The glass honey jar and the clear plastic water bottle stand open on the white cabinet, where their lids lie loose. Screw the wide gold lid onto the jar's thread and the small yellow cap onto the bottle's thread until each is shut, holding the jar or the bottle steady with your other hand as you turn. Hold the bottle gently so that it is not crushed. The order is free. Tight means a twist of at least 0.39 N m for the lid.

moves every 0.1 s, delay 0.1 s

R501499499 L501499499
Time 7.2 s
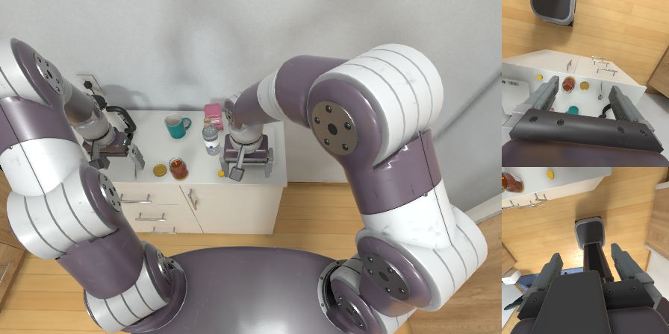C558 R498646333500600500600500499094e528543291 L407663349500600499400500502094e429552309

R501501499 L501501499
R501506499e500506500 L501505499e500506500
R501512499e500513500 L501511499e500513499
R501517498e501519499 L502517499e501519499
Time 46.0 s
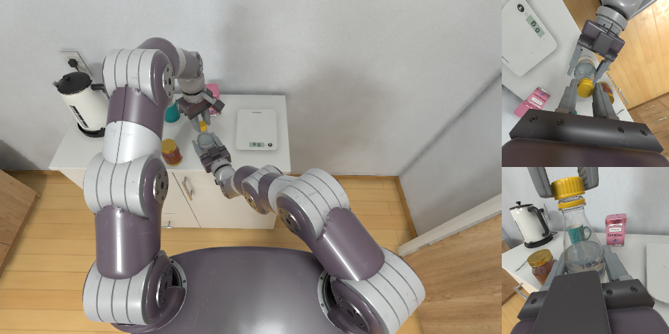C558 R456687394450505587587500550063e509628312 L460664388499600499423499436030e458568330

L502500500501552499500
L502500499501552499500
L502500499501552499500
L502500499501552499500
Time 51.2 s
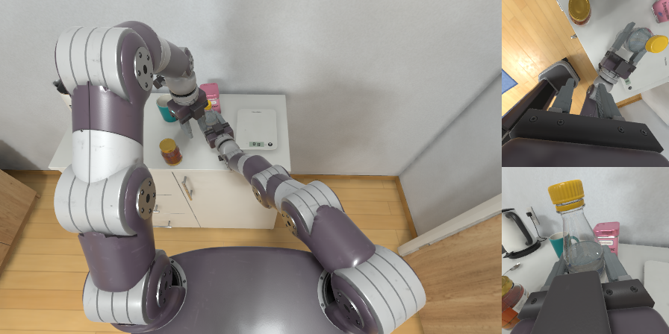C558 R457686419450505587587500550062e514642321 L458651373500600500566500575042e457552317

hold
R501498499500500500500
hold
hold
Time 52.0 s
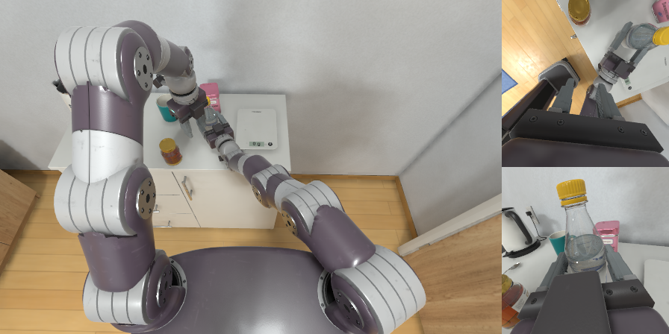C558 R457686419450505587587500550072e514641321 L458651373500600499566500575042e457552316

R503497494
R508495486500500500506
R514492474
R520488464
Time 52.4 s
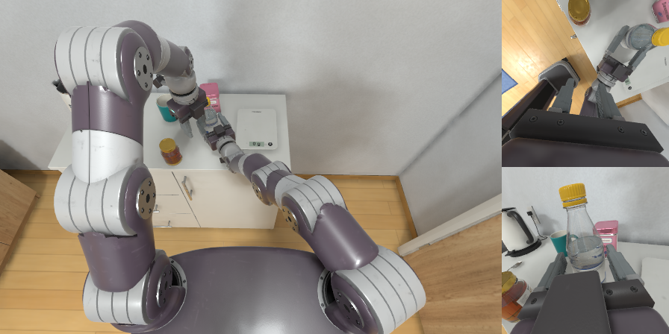C558 R460686415450505587587500550078e514637321 L459651373500600499566500575042e457552316

R523482461
R522478463
R516481473
R509487483
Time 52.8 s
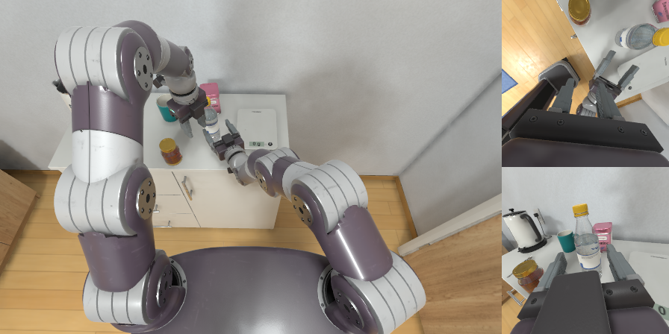C558 R468679400450506587587500550078e516619318 L458651373500600499566500575042e457552317

R504493492
hold
hold
hold
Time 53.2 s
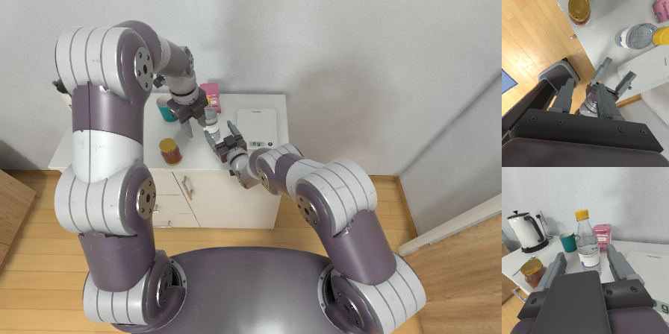C558 R470676397450505587587500550078e516614317 L458651373500600499566500575042e457552316

hold
R501499499
hold
hold
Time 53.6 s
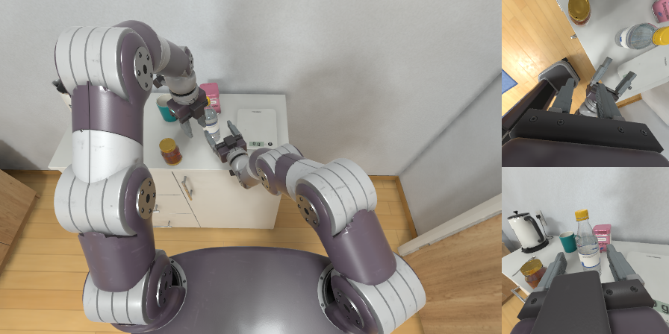C558 R470676397450505587587500550078e516614317 L458651373500600499566500575042e457552316

hold
hold
hold
hold
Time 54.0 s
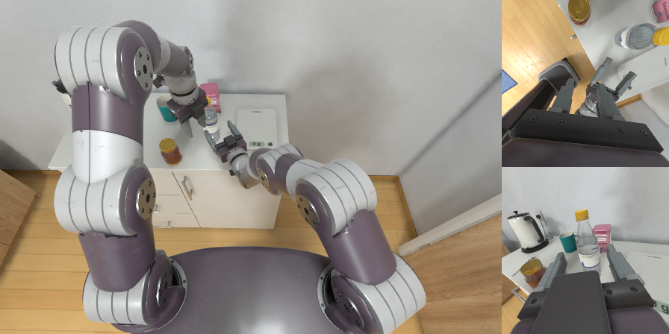C558 R470676397450505587587500550078e516614317 L458651373500600499566500575042e457552316

hold
hold
hold
hold
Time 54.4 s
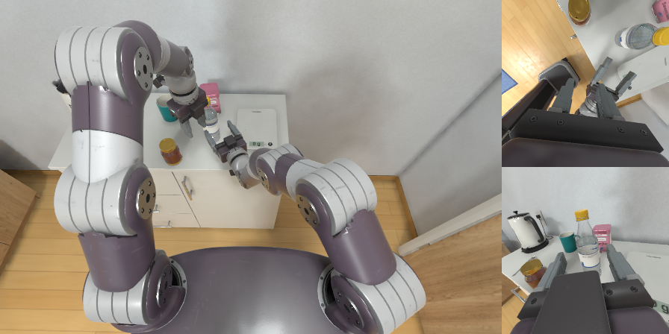C558 R470676397450505587587500550078e516614317 L458651373500600499566500575042e457552316

hold
hold
hold
hold
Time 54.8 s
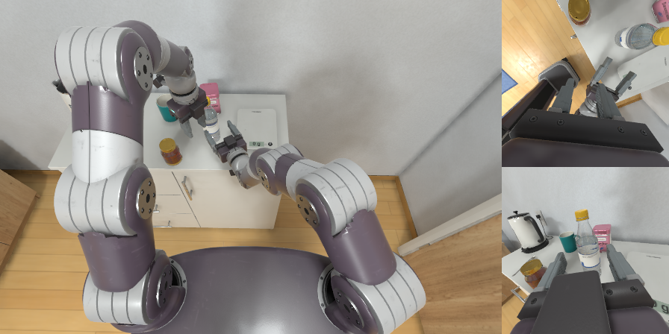C558 R470676397450505587587500550078e516614317 L458651373500600499566500575042e457552316

hold
hold
hold
hold
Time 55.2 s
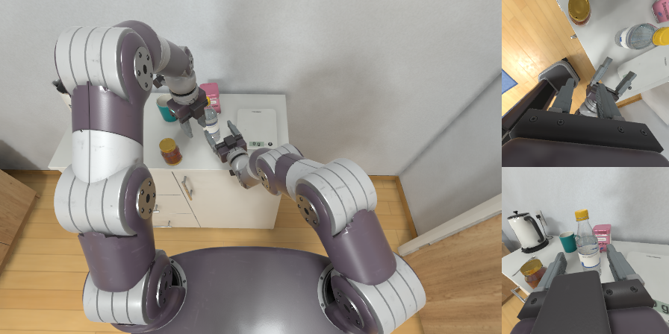C558 R470676397450505587587500550078e516614317 L458651373500600499566500575042e457552316

done
